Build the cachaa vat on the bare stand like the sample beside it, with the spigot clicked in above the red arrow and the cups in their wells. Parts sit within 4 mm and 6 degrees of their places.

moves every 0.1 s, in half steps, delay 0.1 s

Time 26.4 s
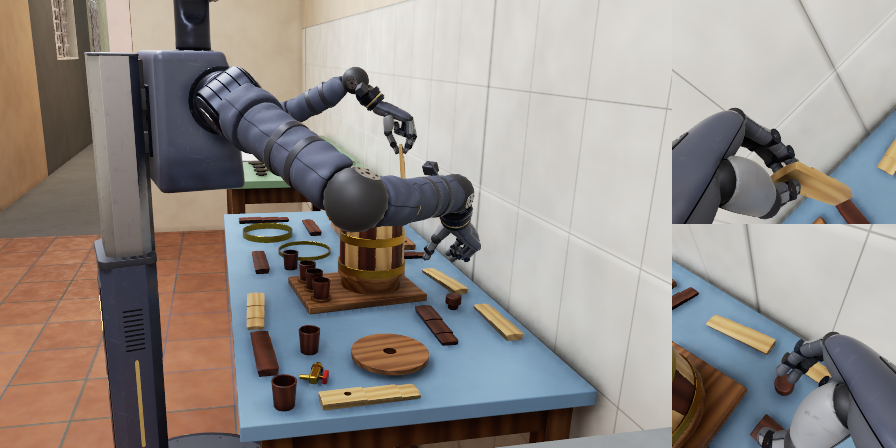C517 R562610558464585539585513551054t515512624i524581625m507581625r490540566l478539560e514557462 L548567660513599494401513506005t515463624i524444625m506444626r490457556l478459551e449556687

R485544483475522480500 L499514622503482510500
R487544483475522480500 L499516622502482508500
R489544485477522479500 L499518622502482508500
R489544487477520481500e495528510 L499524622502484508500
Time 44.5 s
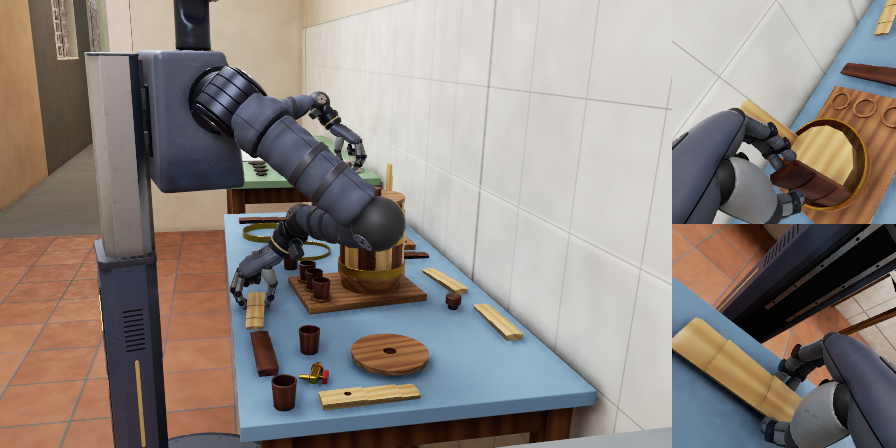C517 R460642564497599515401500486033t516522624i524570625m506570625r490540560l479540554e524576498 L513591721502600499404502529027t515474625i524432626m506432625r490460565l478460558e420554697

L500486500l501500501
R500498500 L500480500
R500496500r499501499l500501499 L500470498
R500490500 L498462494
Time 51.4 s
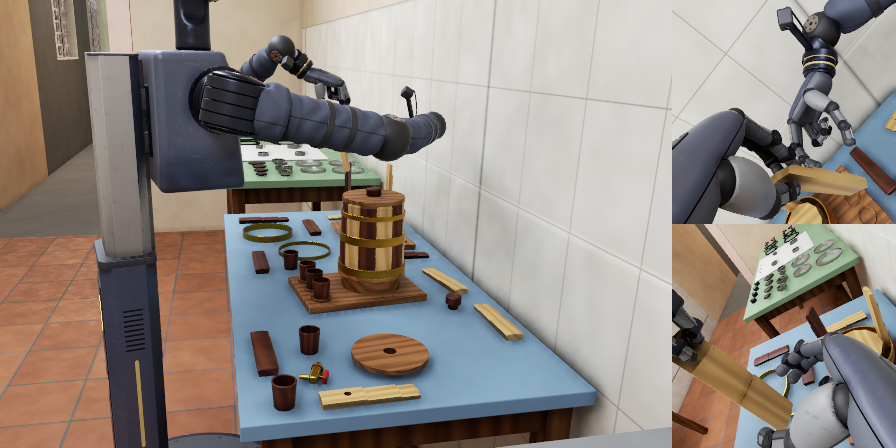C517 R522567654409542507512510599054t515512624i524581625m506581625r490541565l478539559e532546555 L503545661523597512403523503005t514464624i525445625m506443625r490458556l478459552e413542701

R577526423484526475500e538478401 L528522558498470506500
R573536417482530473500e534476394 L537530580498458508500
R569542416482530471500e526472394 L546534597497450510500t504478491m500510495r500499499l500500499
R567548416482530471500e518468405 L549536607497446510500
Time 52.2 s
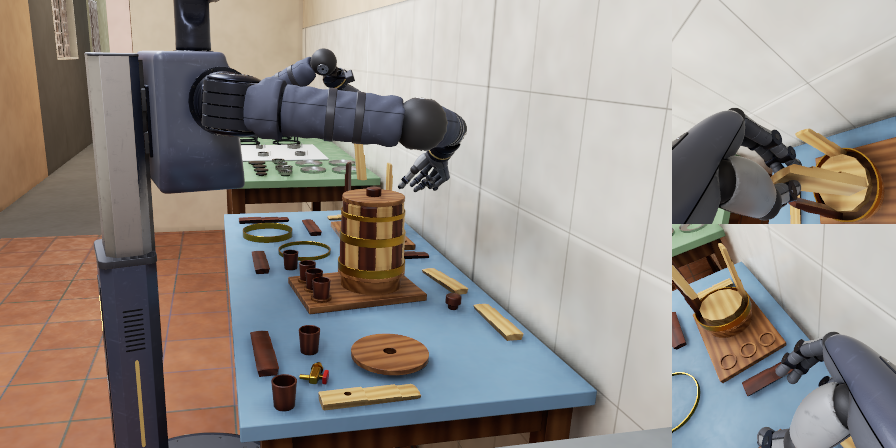C517 R553586621442577525559519579054t515512624i524581625m506581625r490540566l478539559e542535515 L520558699500599514420508441005t515464624i525445626m507443625r490457556l478459551e427546698

R552576433480530471500 L549550607499444510500
R552582439480530471500e499476484 L549556605499444510500
R553586445480530471500 L544564597499448510500
R551590451482530471500 L539564584498454508500
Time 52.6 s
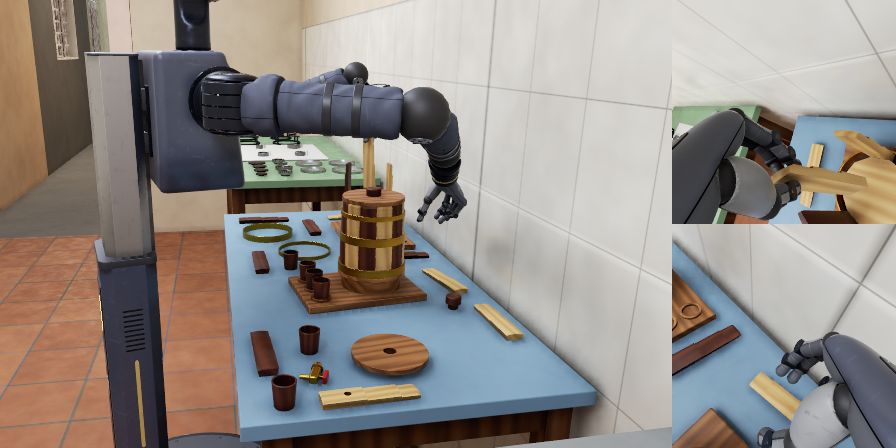C517 R565604606465591524578514561054t515512624i524581625m506581625r490540566l478539559e542530507 L529570721486599508449500414005t515464624i525445626m507443625r490457556l478459551e444546693

R550592459482530473500 L528558562500464506500
R548588465482528475500 L519546541500474504500
R541576475487522479500 L509530521502486502500
R529562484491516483500 L505516510502494500500
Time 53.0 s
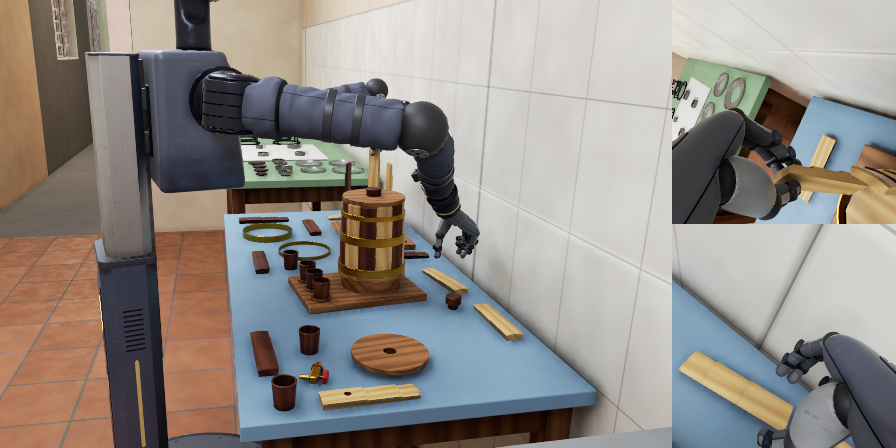C517 R576623598487598517590505542054t515512624i524581625m506581625r490540566l478539559e542536509 L534581733480598503471497404005t515464624i525445626m507443625r490457556l478459551e459545685

R517542491493510488500 L500508502
R508526496
Re500502508
R500504500500502500500 L500498500
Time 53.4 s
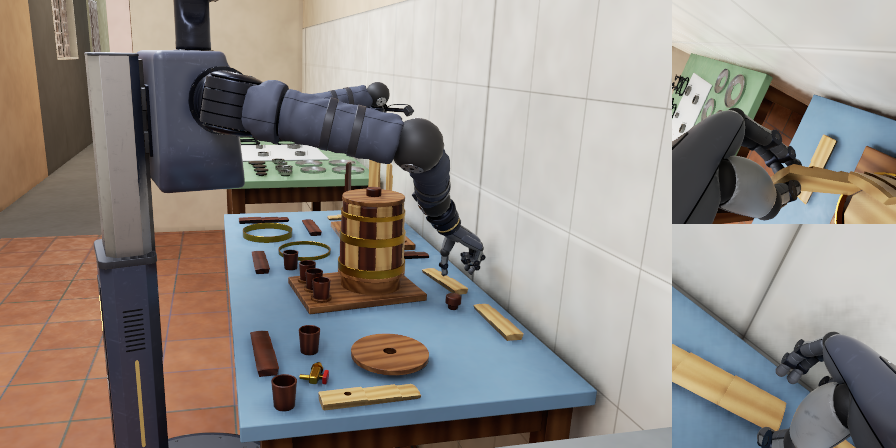C517 R580632596494599514593500537054t515512624i524581625m506581625r490540566l478539559e541544513 L534583734480598503473498404005t515464624i525445626m507443625r490457556l478459551e460545684

hold
hold
R500506498t500504500i500497500m500497500 L500502498502496500500
R500514498t500506500 L502504498506492500500
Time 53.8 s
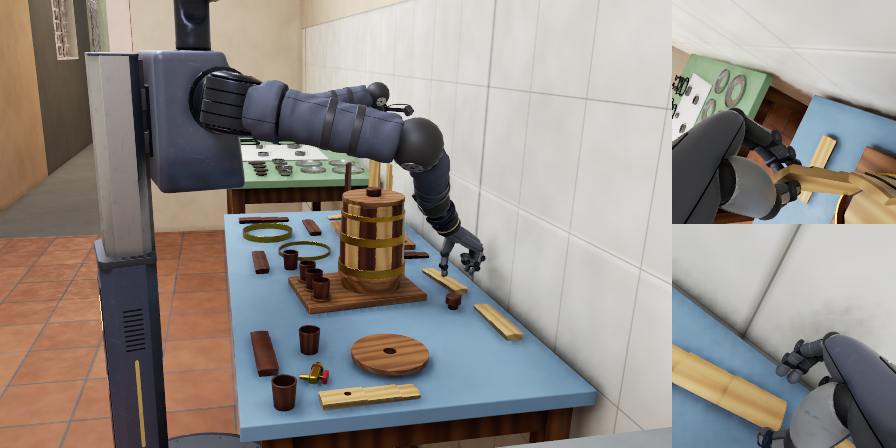C517 R580632596494599514593500536053t515513624i524580625m506581625r490540566l478539559e541544513 L534583734480598504474498404005t515464624i525445626m507443625r490457556l478459551e461545684

R500522498t500503500m500497500 L500508496506492500500
R500526500t500507499i500497500m500496499 L500510494504494500500t504478492i496513495
R498530500t500499500i500500501m500499500 L498508492502496500500
R498530500 L497504490
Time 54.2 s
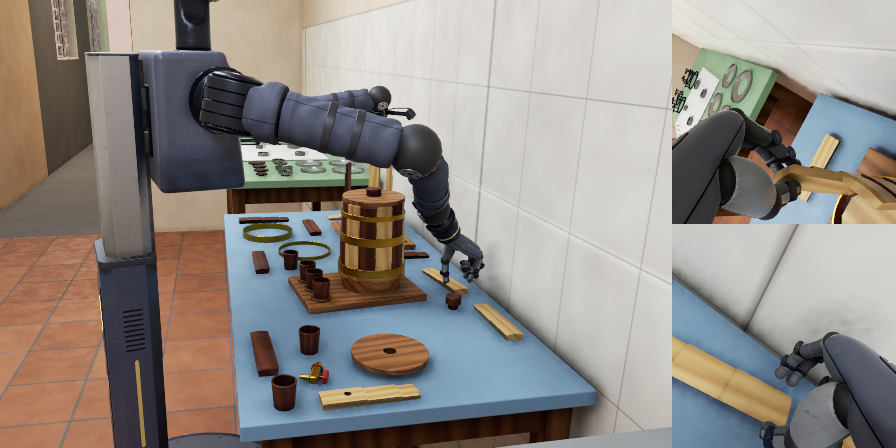C517 R580637596494599514593500536043t515519624i524577625m506577625r490540566l478539559e540546514 L534585733480598506478501402005t515464624i525445626m507444625r490457556l478459551e461546683

R498524500i500501500 L498504492
R500516500m500501500 L498506494
L500512498
L500516502
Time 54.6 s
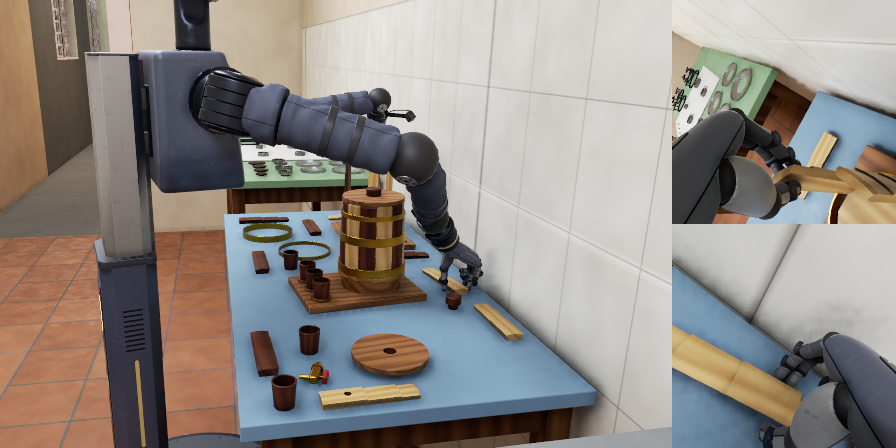C517 R580641596494599514593500536047t515516624i524578625m506578625r490540566l478539559e540550515 L534586731480598506478502402005t515464624i524445626m507444625r490457556l478459551e460547683

L500520504
L500520504
L500514502
L500508500
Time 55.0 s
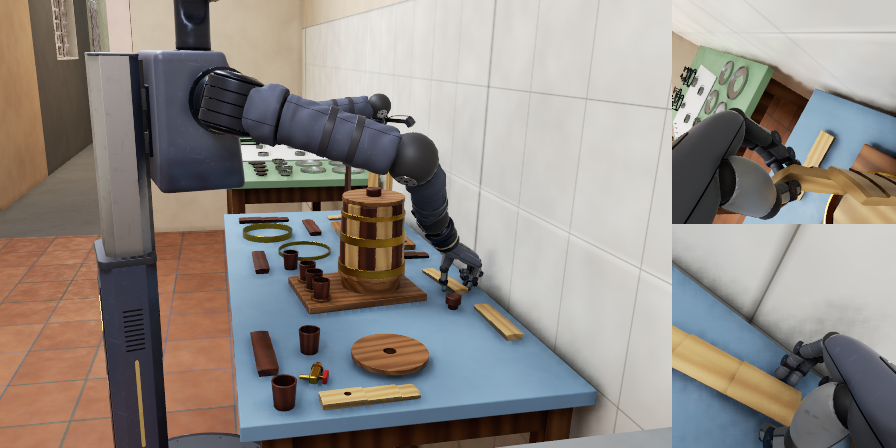C517 R580641596494599514593500536047t515516624i524578625m506578625r490540566l478539559e540550515 L534591732480598506478501402005t515464624i524445626m507444625r490457556l478459551e460549682

hold
hold
Rt500504500i500496500m500496500 Lt503483494i497509496m499508496
Rt500505500i500495500m500495500 Lt501494499i499503499m500503499
Rt500505500i500495500m500495500 L500502500t500501500i500499500m500499500
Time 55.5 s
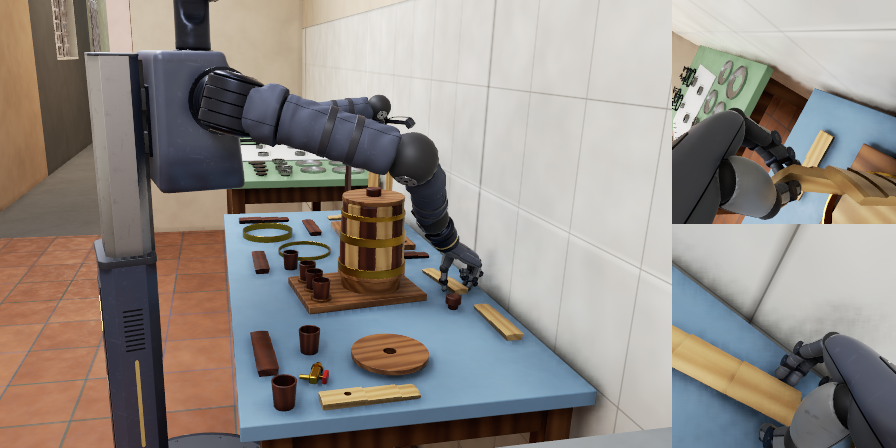C517 R580641596494599514593500536046t515516624i524577625m506577625r490540566l478539559e540550515 L534591732480598506478501402005t515464624i524445626m507444625r490457556l478459551e460549682

Rt500504500i500495500m500495500 Lt500502500i501498500m500498500
Rt500504500i500495500m500495500 Lt500503500i500497500m500496500
Rt500499500i500501500m500495500 Lt500503500i500496500m500496500
Rt500508498i500497499m500498499 Lt500508499i500489499m500491500r500500503l500501504
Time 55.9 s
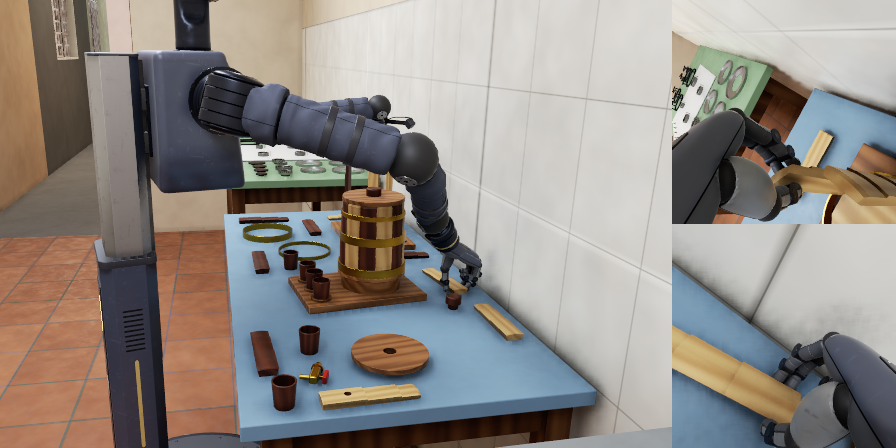C517 R580641596494599514593500536036t515520625i524572626m506571625r490540566l478539559e540550515 L534591732480598506478501402010t515467625i524443626m507441625r490457556l478459551e460549682

Rt501517496i499493498m500495498r500500497l501500497 Lt500506499r500501503l500501503
Rt502524494i499489498m500492497 Li500493500r500502507l501502505
Rt502521495r500500497 Lr500501503l501500503
Rt502521495i499488498m499490497r500500497l501500498 Li499500500r500500502l500500503
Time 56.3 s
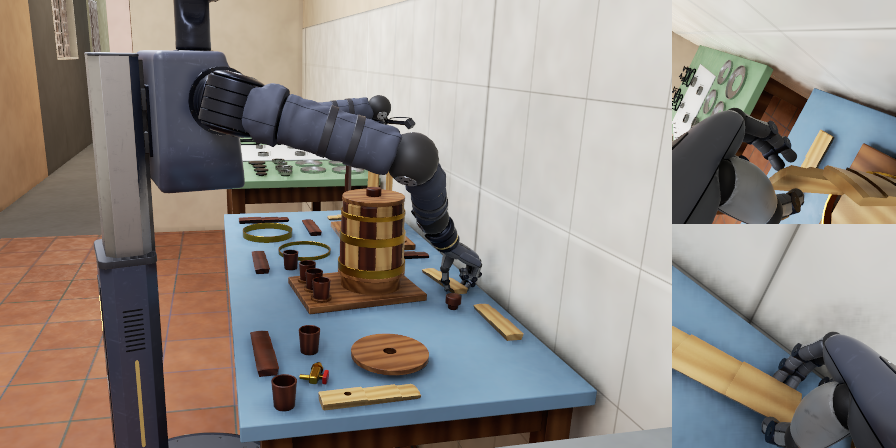C517 R580641596494599514593500536033t515522624i524571625m507571625r490540564l479539557e540550515 L534591732480598506478501402026t515474624i524432625m507433625r490459560l478460554e460549682

Rl501500498 Lr500500502l500500503
Rr500500497l500500498 L500498500l500500502
Rr500500497l500500498 L500494500r500500502
L500488500r500500502l501500501
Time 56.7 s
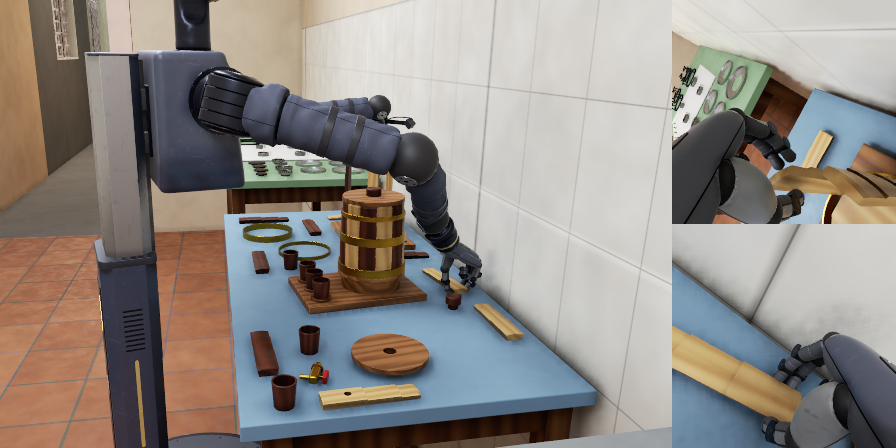C517 R580641596494599514593500536033t515522624i524571626m506570625r490540560l479539554e540550515 L534591732480598506478501402027t515474624i523432625m507432625r490459563l478460558e460549682

Rr500501498l500501498 L500478498500502500500r500500502
L502466494500504500500e494482508
L503452480500512500500r500501501l500501501
R500494500r499501499l500501499 L506440466498524500500
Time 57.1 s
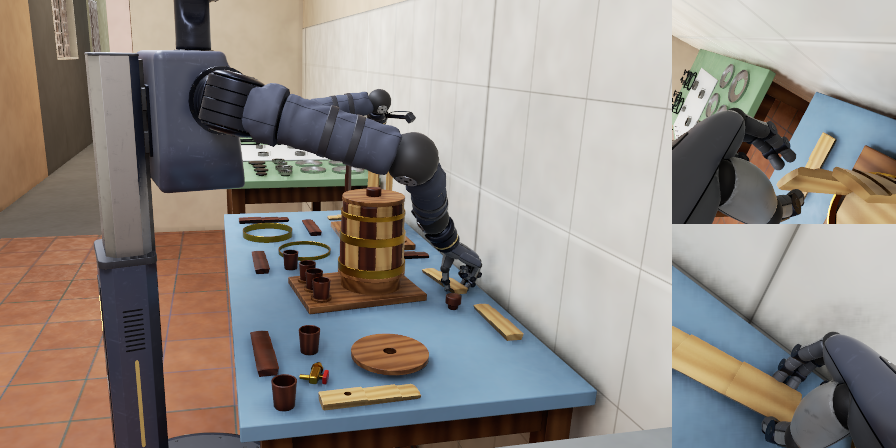C517 R580641596494599514593500536033t515522624i524571626m506570625r491541558l479540552e540550515 L535586731480598506476502403027t515474624i523432625m507432625r490459565l479460559e460547683

R498484500 L513438445496538500500
R500472500 L518438431496548498500
R498460500502500504500r500501499l500501499e507468490 L517440419496554498500
R498448504506498508500e509458487 L517442415494556498500
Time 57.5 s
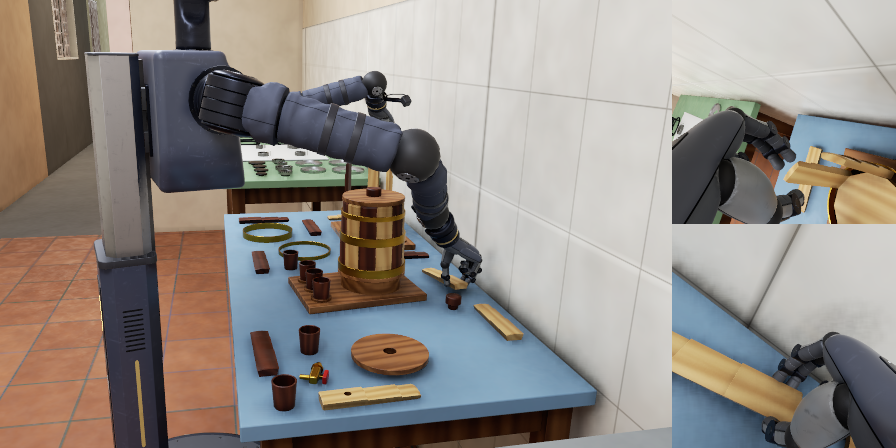C517 R580637596494599514593500536033t515522624i524571626m506570625r490541557l478541552e540549514 L538573719483598510448500414027t515474624i523432625m507432625r490460566l478461560e455545687

R493442510513496513500 L521446411494558498500
R489442517519496523500 L523448410494558498500
R483446523526494532500 L522452406494558500500e504486500
R482448531532494538500e499488482 L522454404494558500500e510482497
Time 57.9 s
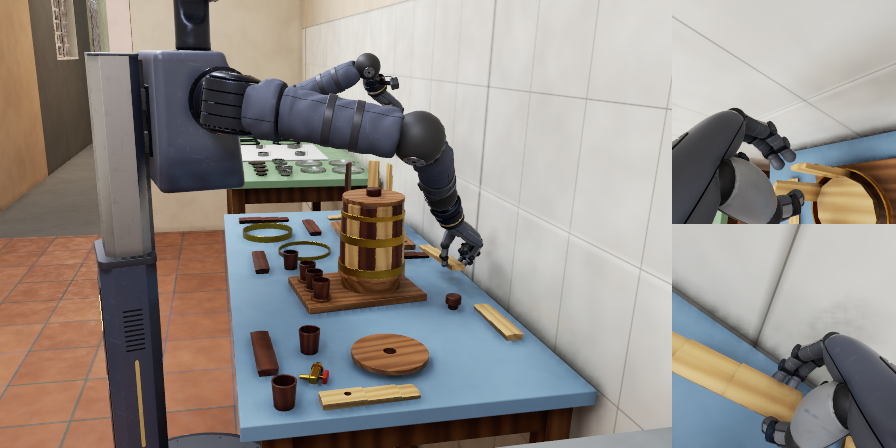C517 R577625599481595525592508539033t515522624i524571626m506570625r490542556l478542551e541540511 L542561700489599513417498444027t515474624i523432625m507432625r490460566l478461560e453544689

R480450535537494540500e495522478 L522458404494558498500
R476454538538492540500 L522462404494558498500
R476456540539492542500 L522468402494558498500
R474460542539492542500 L524472402494558498500
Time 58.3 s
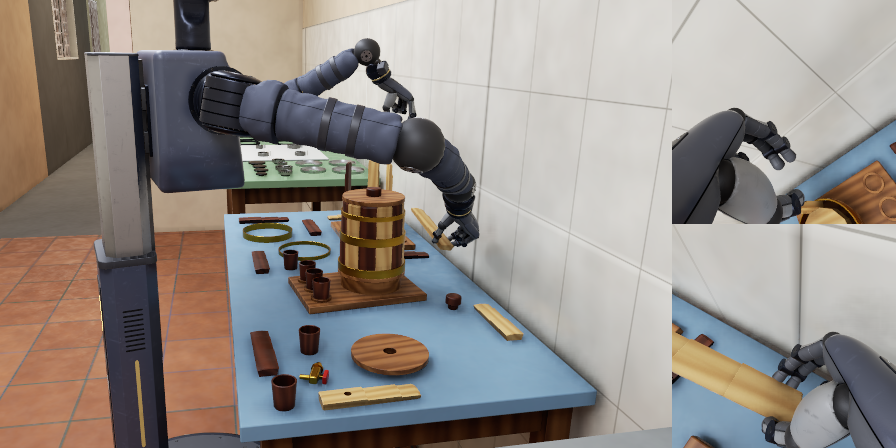C517 R572614608454576545585523548033t515522624i524571626m506570625r490542556l478542551e541543507 L547553679495599513401497484027t515474624i523432625m507432625r490460566l478461560e457541687

R469464544539492542500 L524476402494558498500
R469464546539492542500 L524480402494558498500
R469466548539492542500 L524488404494556498500
R467468548537492542500 L523496410494550500500
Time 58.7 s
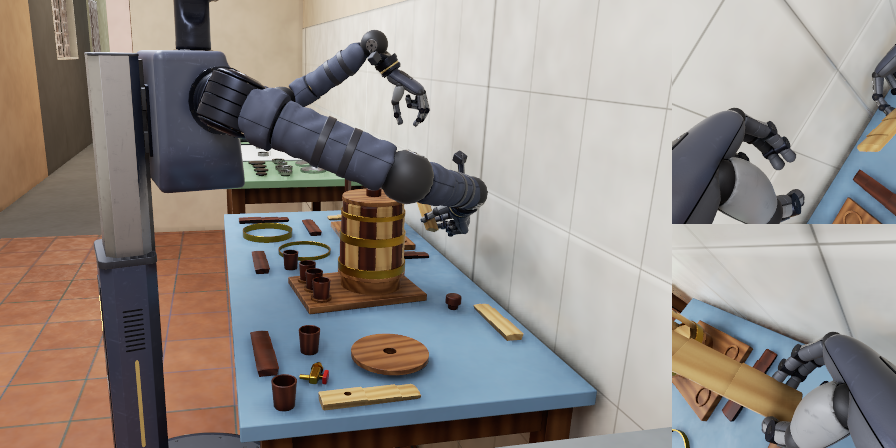C517 R564604619430539560571533562033t515523624i524571626m506570625r490542556l478542551e536560511 L554548655501600509405498532027t515474624i523432625m507432625r490460566l478461560e466540680

R467468548537492542500 L518504429496542500500
R469466548537492540500 L515510447496532498500
R471470544532494534500e469552558 L508514469498518498500
R474476536528494528500e469544552 L503512488498508500500
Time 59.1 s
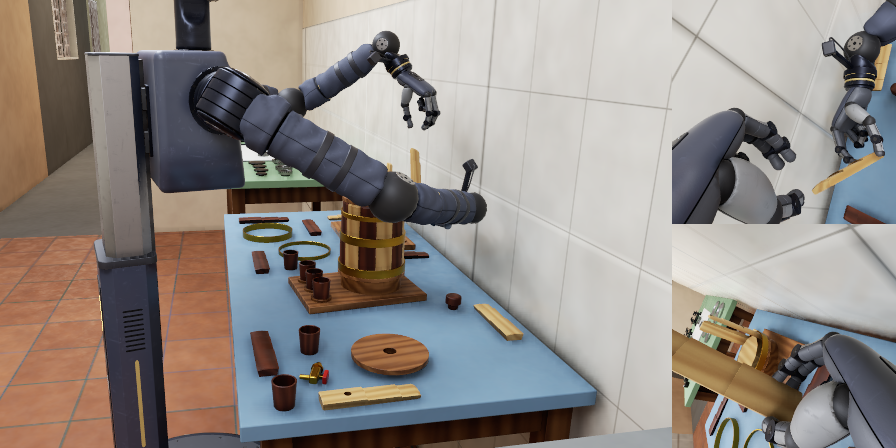C517 R558597628421505561558534573033t515523624i524571626m506570625r490542556l478542551e532569520 L557549643503600506415500553027t515474624i523432625m507432625r490460566l478461560e471540675

R482484525519496523500e476530540
R489488517513498515500e486516527 L500502500
Re493508512
hold
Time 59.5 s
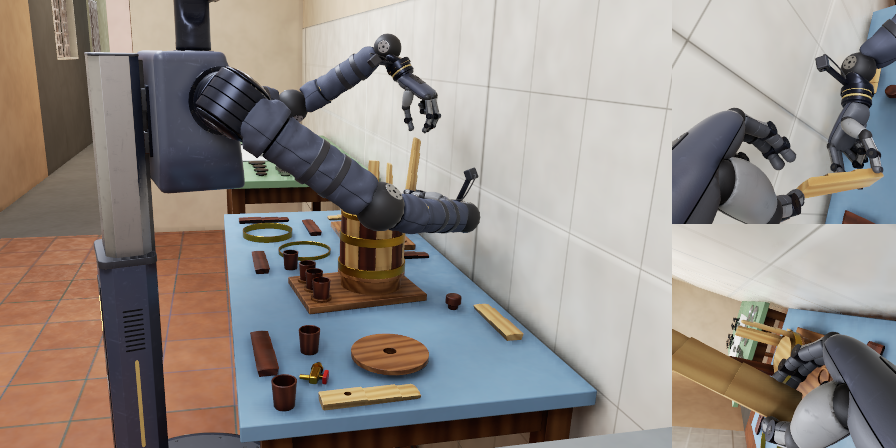C517 R554593633420485558552533579033t515523624i524571626m506570625r490542556l478542551e527576528 L558550643503600506416500555027t515474624i523432625m507432625r490460566l478461560e472541674

hold
hold
L496506502500498498500t500496500i500504500m500505500
R500498500 L494512502
L494522504498496496500i500504500m500505500
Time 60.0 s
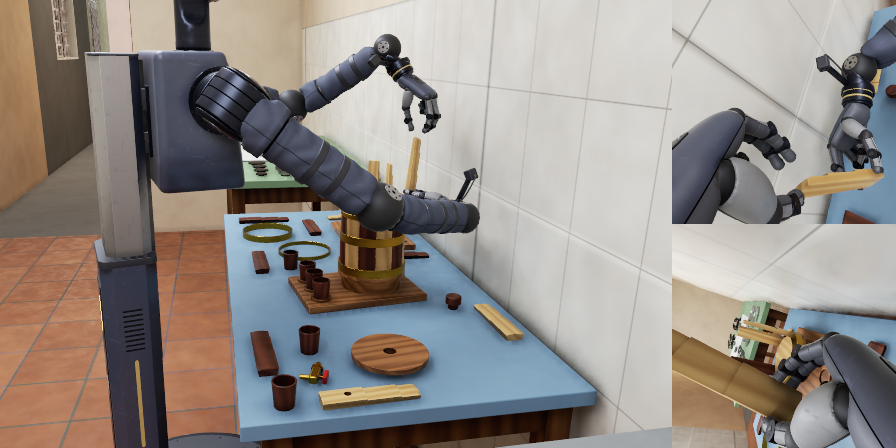C517 R554593633420485558552533579033t515523624i524571626m506570625r490542556l478542551e526576529 L557551643504600506416500554025t515474624i523433625m507433625r490460566l478461560e471542675

L494532504496496496500t500497500i500504500m500505500
L496538506t500497500i500504500m500505500
L498536504498498498500i500504500m500505500
L500528502t500497500i500504500m500505500
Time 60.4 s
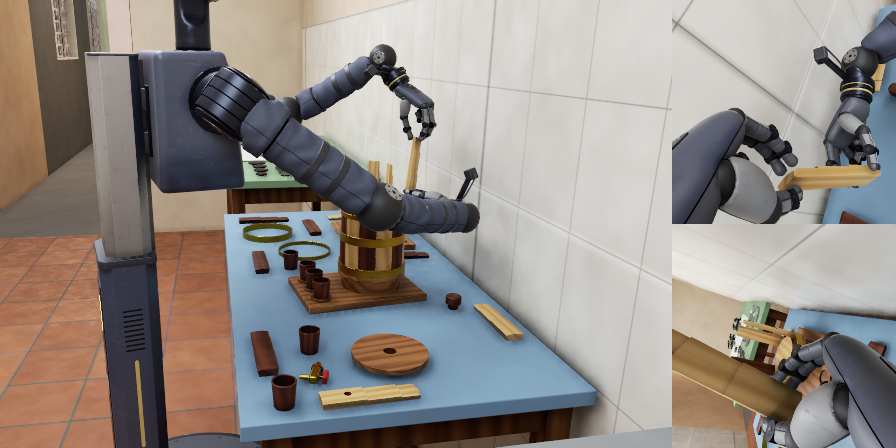C517 R554593633420486558552533579033t515523624i524571626m506570625r490542556l478542551e526576529 L556557644506600504415503553015t515469624i523439625m507440625r490460566l478461560e468547676

L500518500t500497500i500504500m500505500
L500508500t500497500i500504500m500505500
Lt500501500i500505500m499500500
Li500505500
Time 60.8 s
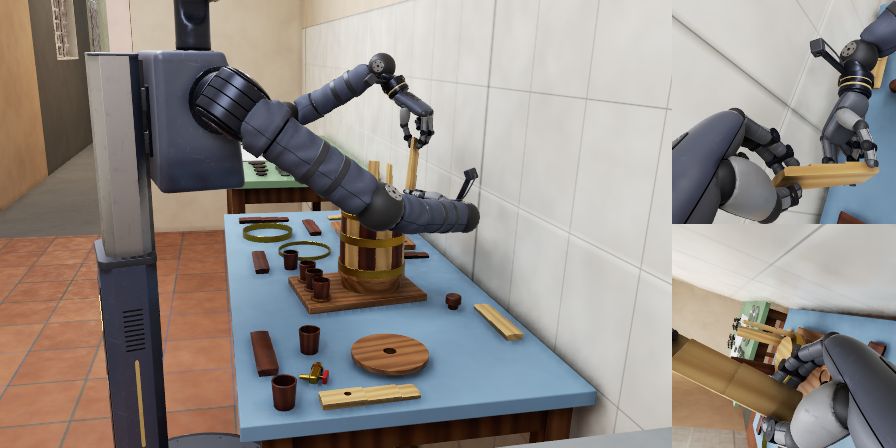C517 R554593633420486558552533579033t515523624i524571626m506570625r490542556l478542551e526576529 L557561644507600504415504552008t515468624i524444625m507445626r490460566l478461560e467550677

Lt500498500i500501500m500502499
Lt501489497i499502498m500506497r500500499l501499499
Lt502481494i498506497m499510496r500500497l501500497
Ri498488497r500501499 Lt503477492i498509496m499511495l501500497
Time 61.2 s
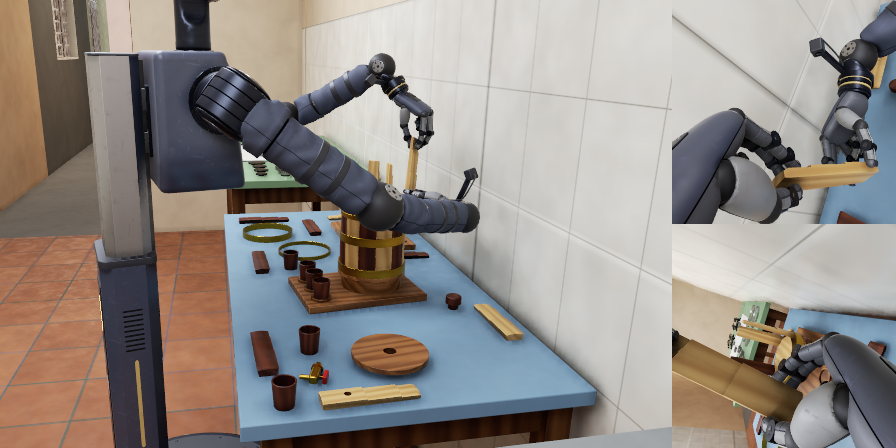C517 R554593633420486558552533579033t515523624i524571626m506570625r490542556l478542551e526576529 L557561644506600504415504552007t515468624i524445625m507446625r490460566l479461560e467550677

Lr500500497l501500497
Li498509496r500500497l501500497
Lm499511494
Lr500500497l500500498
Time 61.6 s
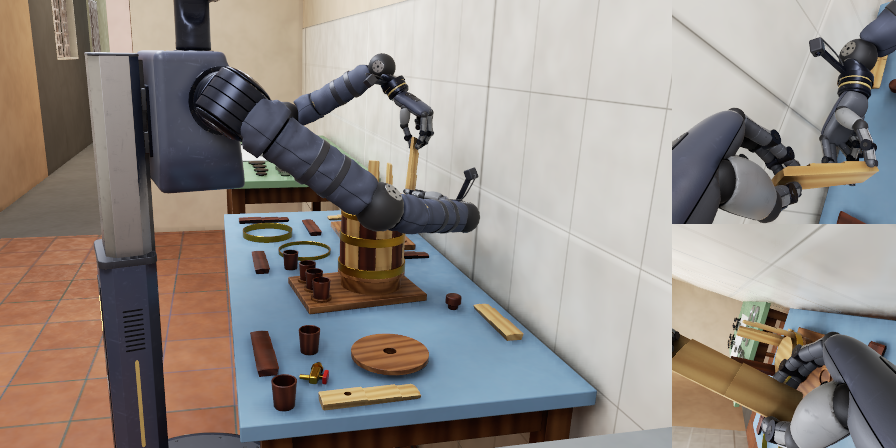C517 R554593633420486558552533579033t515523624i523571626m506570625r490543556l478542551e526576529 L557561644507600504415504552005t515466624i523446625m507446625r490460562l479461556e467550677

hold
Lt502479492r500499497l500500498
Rt501515497i499491498m500493498
Rt500505499i500497499m500498499
Rt500499500i500501500m500501500 Lr499499499l500499499
Rt500498500i500502500m500502500
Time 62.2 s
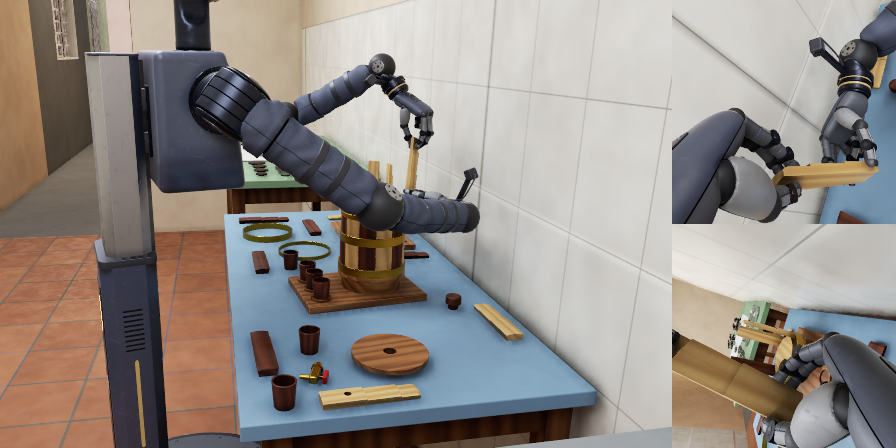C517 R554593633420486558552533579034t515522624i523571626m506570625r490543556l478542551e526576529 L557561644507600503415504552005t515466624i523446625m507446625r490460558l479461553e467550677

Rt500497500i500503500m500503500
Rt500496500i500504500m500504500 Lr500499499l500499499
Rt500492500i500508500m500509500r500499504l500498504
Rt500494500l500499503
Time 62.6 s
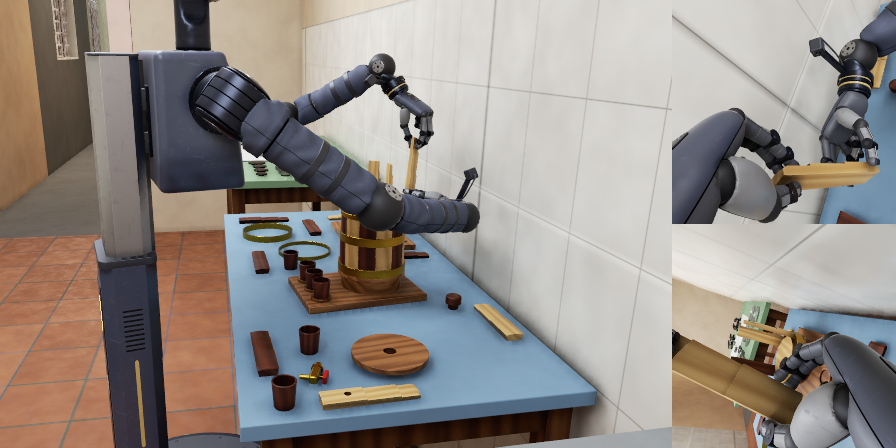C517 R554592633420486558552533579041t515519624i523575626m506574625r490543556l478542551e526576529 L557561644506600504415504552005t515466624i523445625m507446625r490459557l478460552e467550677

Rr500498507l501498506 Lr500498499l500499499
Rr500499503l500500503
Ri501500500r500500502l500500503
Rr500500502l500500502
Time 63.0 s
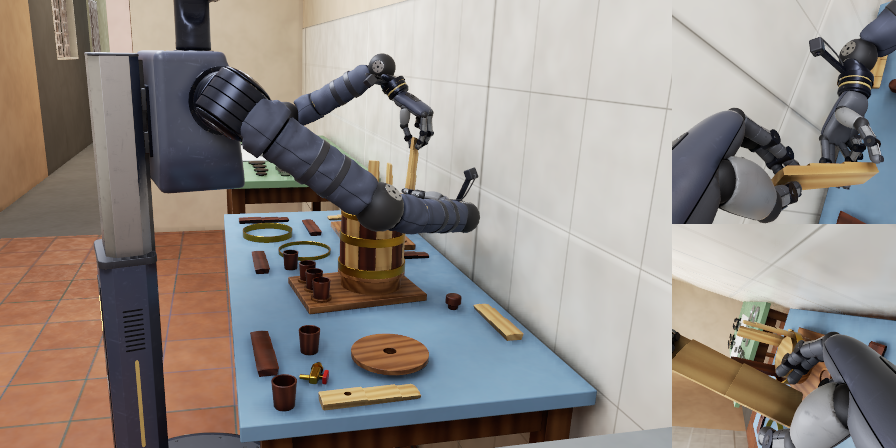C517 R554592633420486558552533579053t515513624i523581626m506581625r490541562l478540556e526576529 L557562644506600504415504552005t515466624i523445625m507446625r490457556l478458551e467550677

R502500498
R509502491r500500502
R517502483r500500502l501500501
R524502466494500494500
R529504446487502489500l500499501 L498500502e496492506
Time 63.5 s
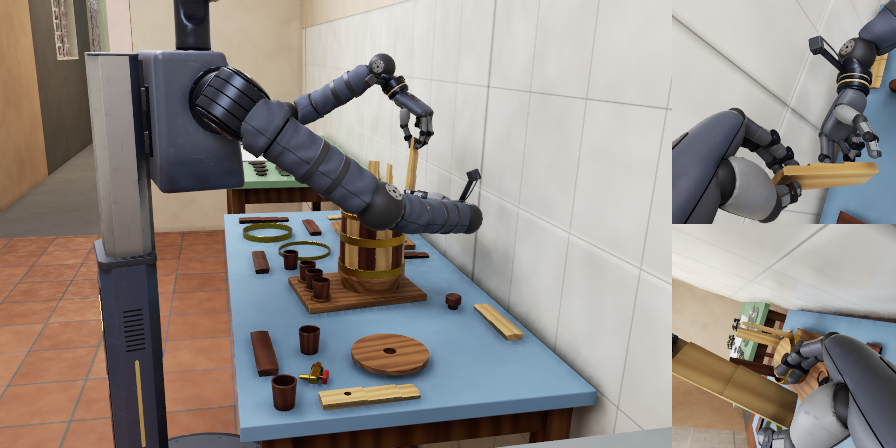C517 R556593631420486558552533579054t515513624i524581626m506581625r490541565l478540558e527575529 L556561644506600504415504552005t515466624i523445625m507446625r490457555l478458550e467550677

R527504424479506481500l500499501 L495502512502502500500e491494511
R522504406472508474500 L492504527506504498500
R519502393466508468500 L487508545508506496500
R515504387462508466500e508442375 L482512563510508493500
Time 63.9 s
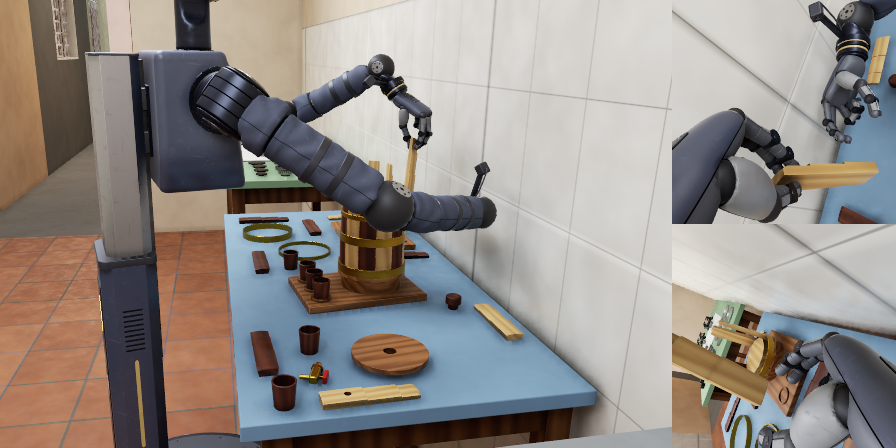C517 R562595616422505562559536572054t515513624i524581626m506581625r490541566l478539560e530571512 L556562647507600505415503553005t515466624i523445625m507446625r490457555l478458550e465549678

R513508387460508464500e503432384 L479516577512510493500
R513512389460508464500 L477516586512512493500
R515518391460508464500 L475516590514512493500
R517522391460508462500 L475518590514512493500
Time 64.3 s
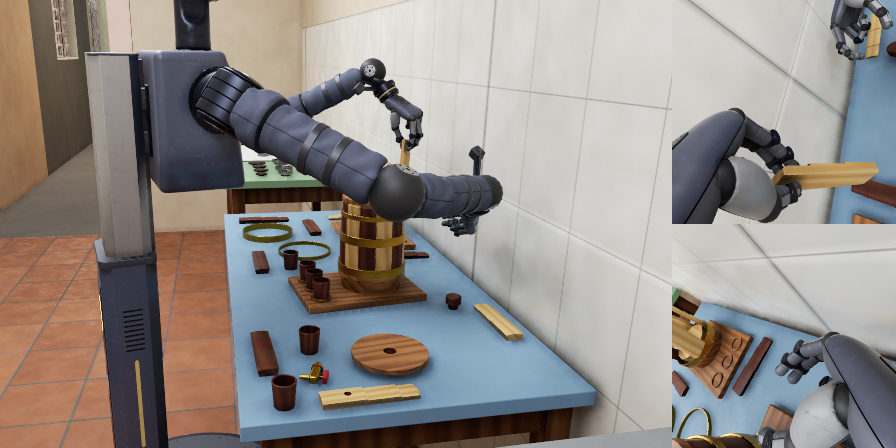C517 R566598592432542560573538557054t515513624i524581626m506581625r490541566l479539560e531558487 L552565663513598513420503559005t515466624i523445625m507446625r490457555l478458550e457551684

R518528395460508462500 L475522590514512493500
R520534399460508464500 L475524588514512493500i499508497m498512494
R526542404458508465500 L477530588514510493500
R531550412458510463500 L479536581514510493500
